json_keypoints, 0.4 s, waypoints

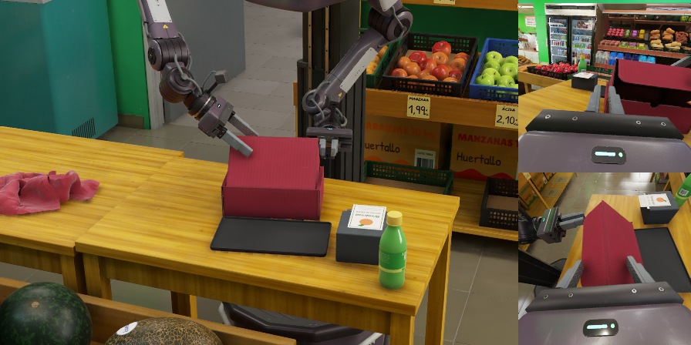R 399 168 143, -44 63 -64, 82 57 0, 81. L 244 274 100, 79 60 12, 60 -80 4, 14. Camera 1700 1429 909, -66 -62 -42, -68 73 -2
{"right": {"points": [451.2, 92.6, 220.8, 357.2, 139.0, 143.5, 440.5, 196.9, 143.5]}, "left": {"points": [148.8, 201.8, 85.8, 253.9, 260.2, 100.9, 233.6, 287.2, 99.5]}}

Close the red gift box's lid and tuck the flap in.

{"right": {"points": [454.3, 94.9, 216.2, 361.2, 142.8, 139.6, 442.3, 198.7, 139.3]}, "left": {"points": [142.0, 209.0, 84.4, 247.1, 267.6, 98.8, 226.8, 294.6, 97.6]}}
